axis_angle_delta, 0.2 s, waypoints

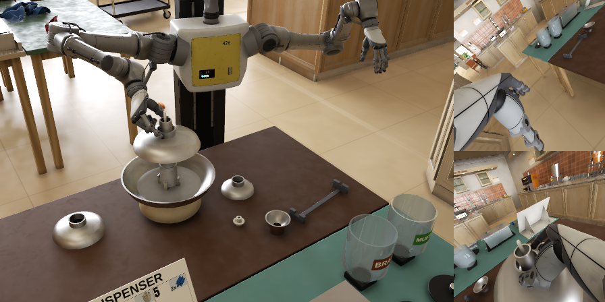R 651 -351 300, 50 60 -63, 77 -64 -1, 33, tips 13 17 134, 17 84 135, 7 49 67, -11 47 60. L 386 575 293, 0 0 -100, -100 0 0, 104, tips 9 10 133, 25 -112 135, 7 -113 135, -11 -113 131. Base. Camera 1854 -613 1022, -78 30 -55, 35 94 2

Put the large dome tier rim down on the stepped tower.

right position: 0.1 -0.2 -2.8; rotation: 0.66 0.75 0.00 3.2; gripper: 1.8; thumb: 0.2 2.9 -0.7; index: 0.3 -2.9 -0.7; middle: 0.0 -0.1 0.1; ring: 0.0 0.0 0.0
left position: 0.0 0.0 0.0; rotation: 0.34 -0.94 0.02 0.1
base: 0.0 0.0 0.0
